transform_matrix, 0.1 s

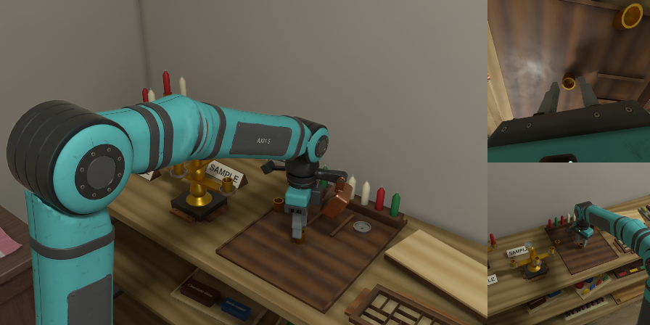R 666 57 51, 0 0 -100, 89 45 0, 38. Camera -80 -537 782, 60 62 -51, 71 -70 -2
matrix: -0.447 0.895 -0.002 0.666 0.895 0.447 -0.002 0.057 -0.001 -0.003 -1.000 0.051; gripper: 0.038

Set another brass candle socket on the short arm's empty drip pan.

matrix: -0.446 0.895 0.000 0.666 0.895 0.446 -0.001 0.056 -0.001 -0.001 -1.000 0.038
